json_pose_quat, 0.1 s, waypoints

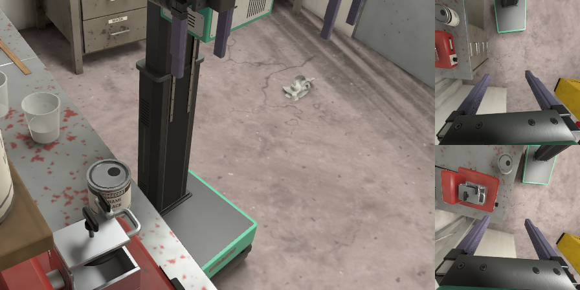R 363 -410 1288, 0 0 -100, 1 100 0, 80. L 415 -79 1261, 0 0 -100, 0 100 0, 80. Camera 795 -903 1710, -45 59 -67, 72 68 12
{"right": {"position": [0.363, -0.410, 1.288], "rotation": [0.001, -0.003, -1.000, -0.001], "gripper": 0.080}, "left": {"position": [0.415, -0.079, 1.261], "rotation": [0.001, 0.001, -1.000, -0.001], "gripper": 0.080}}

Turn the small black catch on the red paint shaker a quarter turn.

{"right": {"position": [0.351, -0.463, 1.259], "rotation": [0.000, 0.000, -1.000, -0.001]}, "left": {"position": [0.414, -0.080, 1.261]}}
